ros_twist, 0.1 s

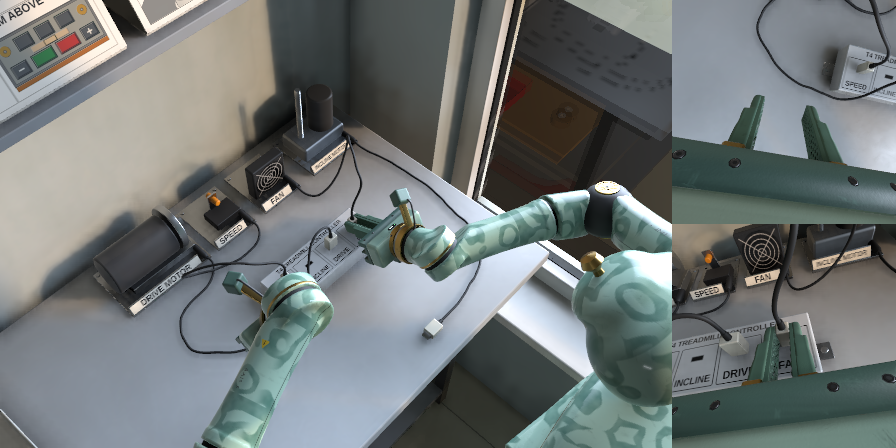R 662 -21 61, 88 14 -45, 16 -99 0, 13. L 533 256 143, 42 7 -90, 16 -99 0, 42. Base. Camera 25 479 1162, 48 -34 -81, -60 -80 -1

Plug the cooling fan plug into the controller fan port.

right_twist: {linear: {x: 0.001, y: 0.000, z: 0.010}, angular: {x: 0.00, y: 0.00, z: 0.00}}
right_gripper: {position: 0.000}
left_twist: {linear: {x: 0.000, y: 0.000, z: 0.000}, angular: {x: 0.00, y: 0.00, z: 0.00}}
left_gripper: {position: 0.042}
cmd_vel: {linear: {x: 0.000, y: 0.000}, angular: {z: 0.00}}
